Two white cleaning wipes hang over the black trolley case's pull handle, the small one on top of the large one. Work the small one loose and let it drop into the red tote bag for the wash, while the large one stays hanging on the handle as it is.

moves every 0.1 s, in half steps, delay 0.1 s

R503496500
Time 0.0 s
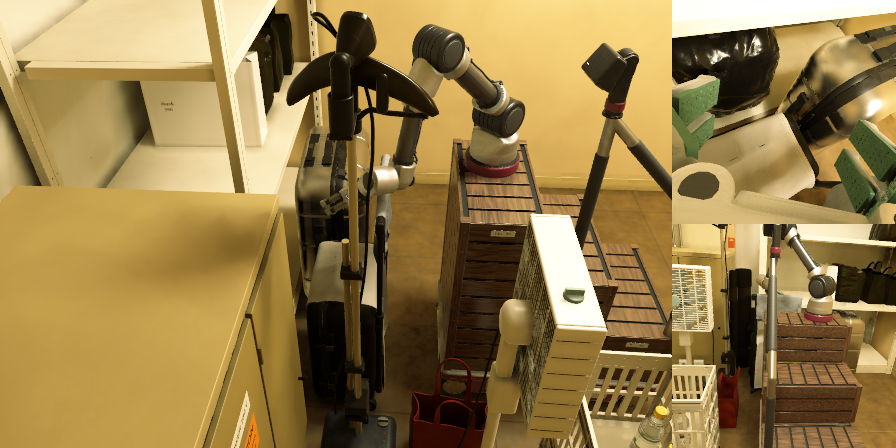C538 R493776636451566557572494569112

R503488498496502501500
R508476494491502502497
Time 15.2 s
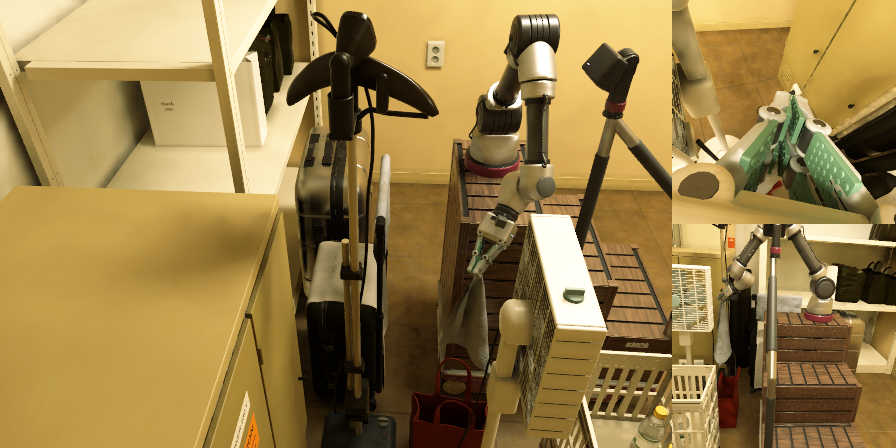C538 R581757528448560440424500565001

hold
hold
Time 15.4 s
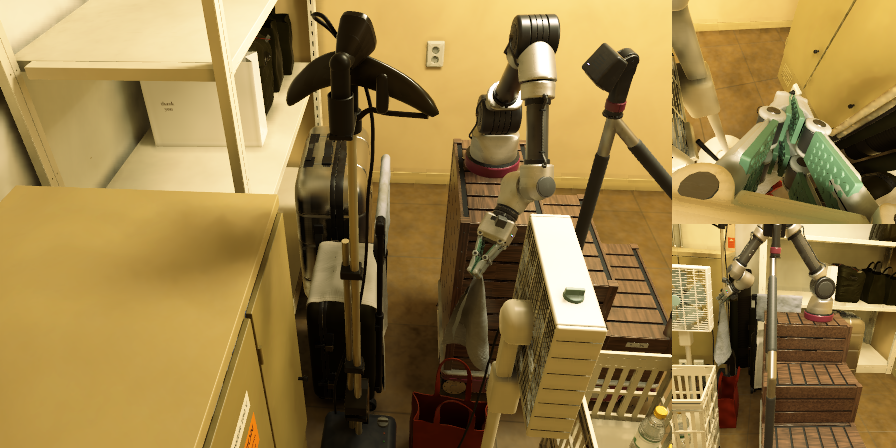C538 R581757528448560440424500565001

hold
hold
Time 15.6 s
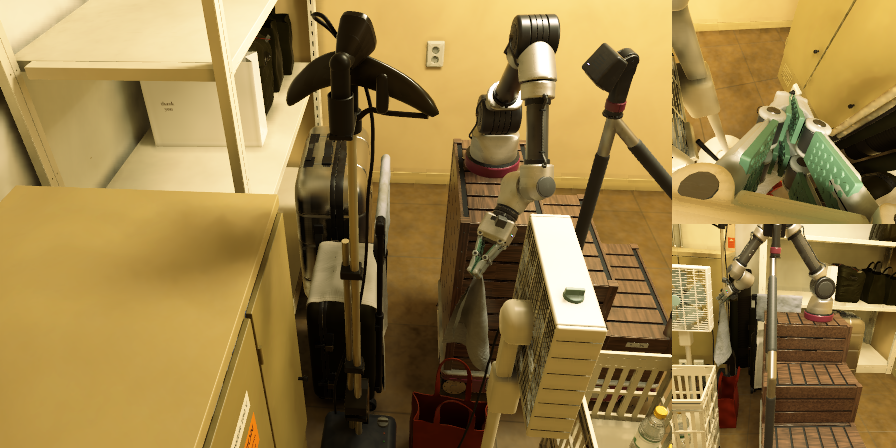C538 R581757528448560440424500565001

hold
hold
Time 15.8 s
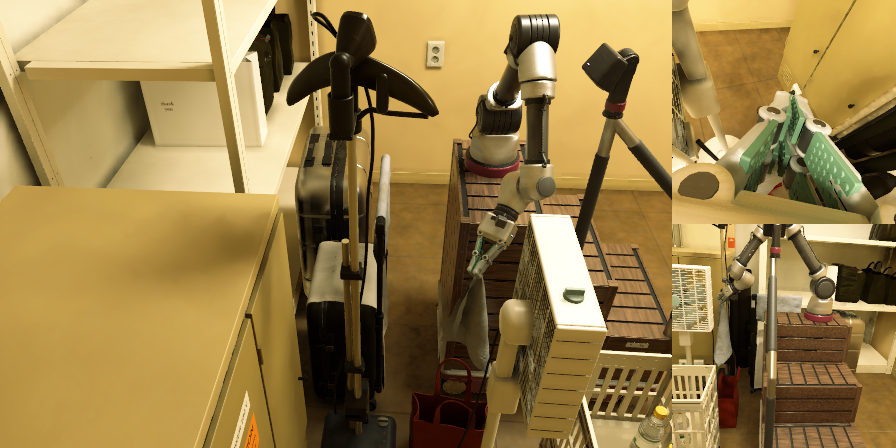C538 R581757528448560440424500565001

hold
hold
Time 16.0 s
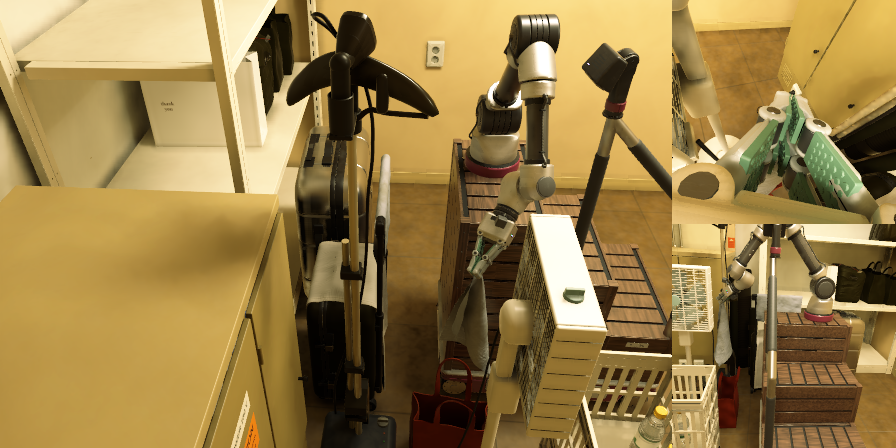C538 R581757528448560440424500565001

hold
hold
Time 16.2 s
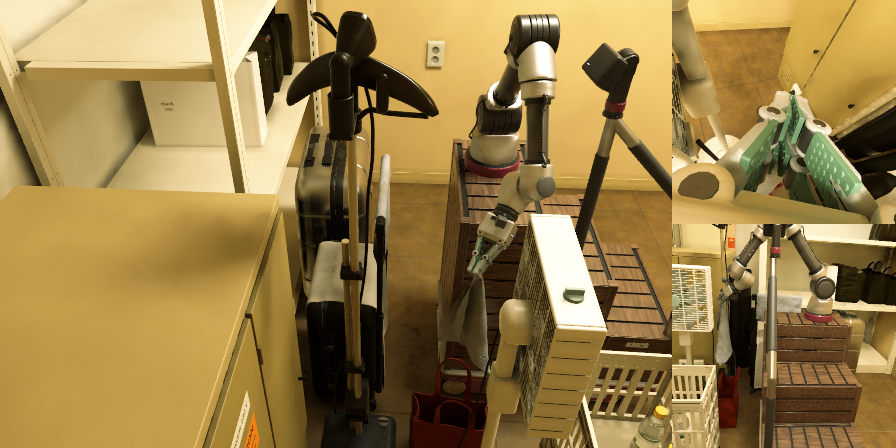C538 R581757528448560440424500565001

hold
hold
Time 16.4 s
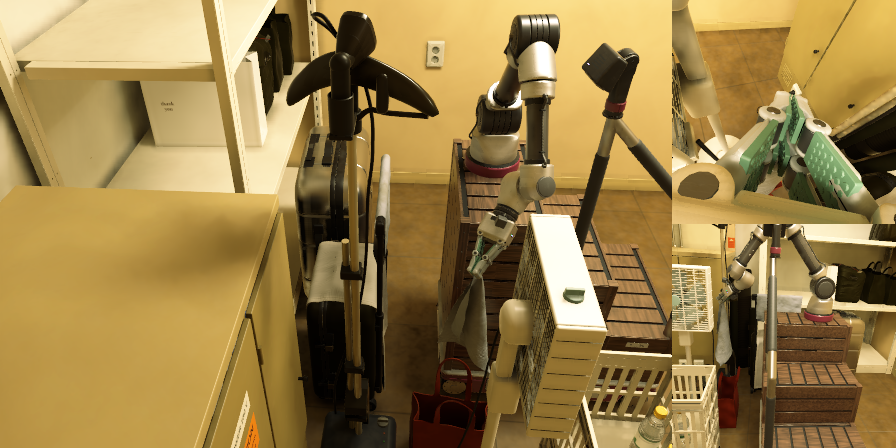C538 R581757528448560440424500565001

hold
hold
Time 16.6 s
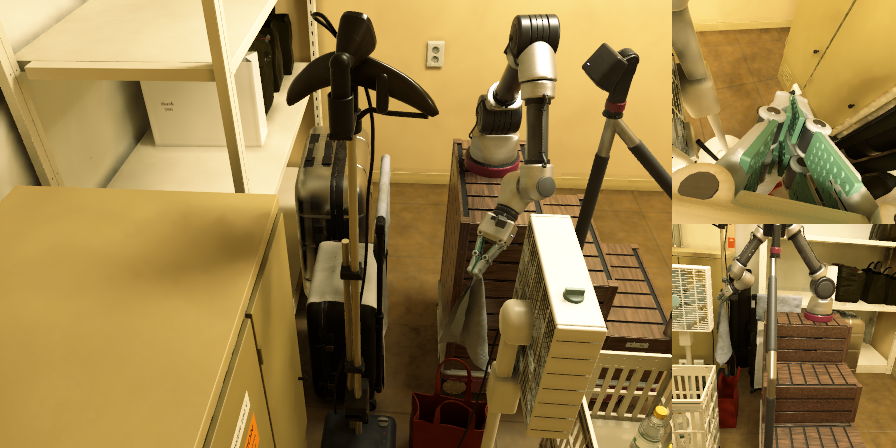C538 R581757528448560440424500565001

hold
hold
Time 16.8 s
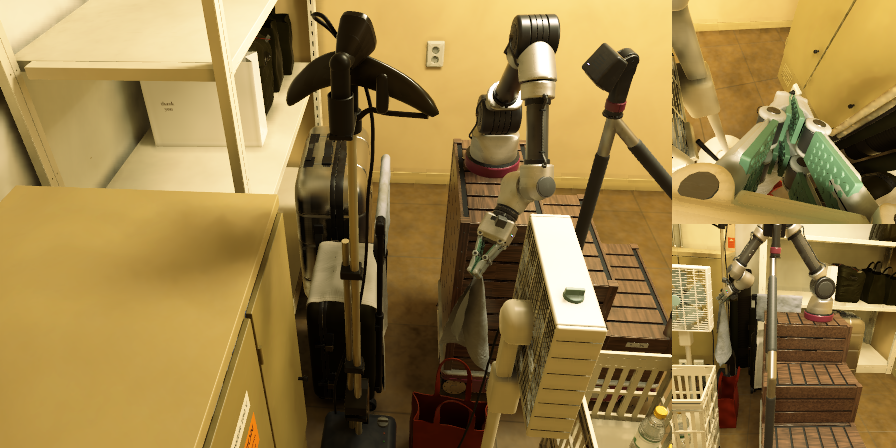C538 R581757528448560440424500565001

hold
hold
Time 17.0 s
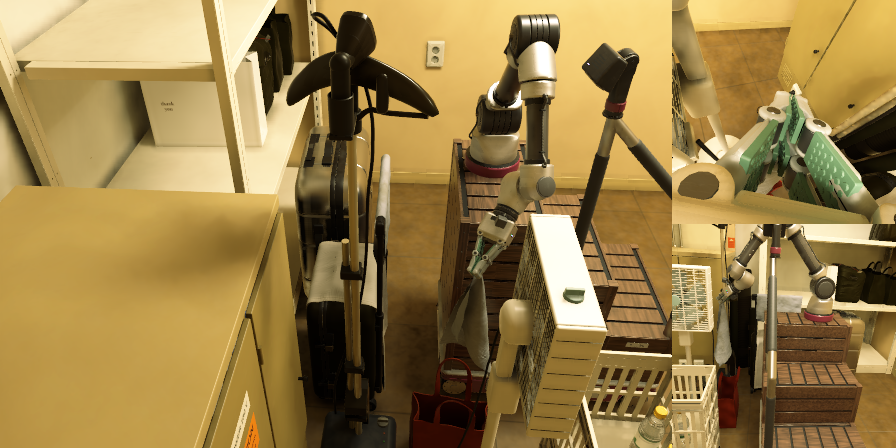C538 R581757528448560440424500565001

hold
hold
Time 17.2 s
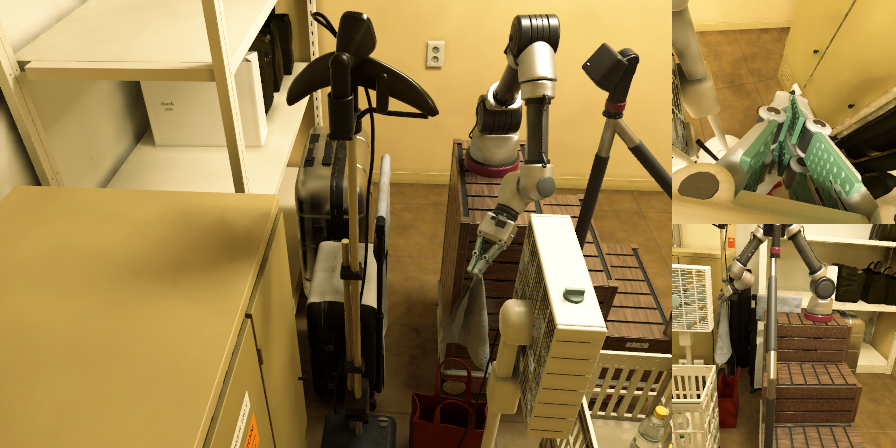C538 R581757528448560440424500565001

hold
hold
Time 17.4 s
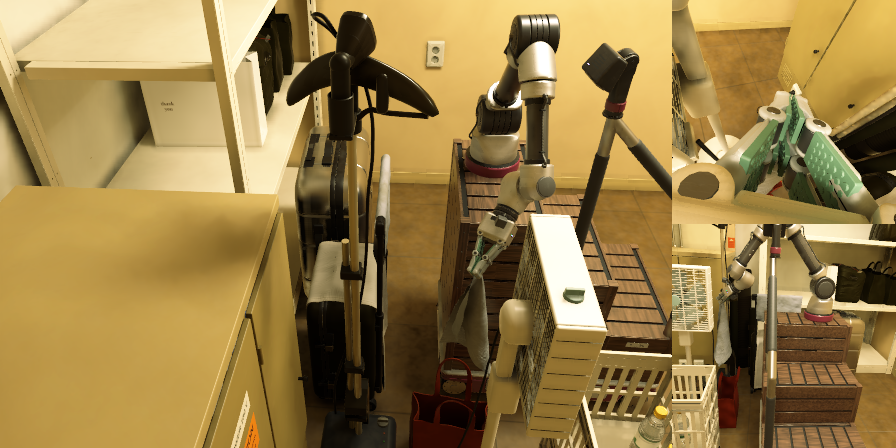C538 R581757528448560440424500565001

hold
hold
